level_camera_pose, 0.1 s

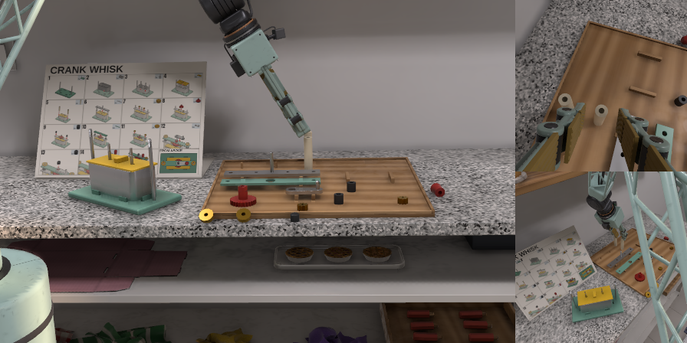R 82 362 1700, 50 87 5, 10 0 -99, 46. Base. Camera 492, -1 27 96, 100 3 0
R521590675550587505510500401046 B500500500

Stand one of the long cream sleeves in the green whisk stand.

R522593675550586505511500401040
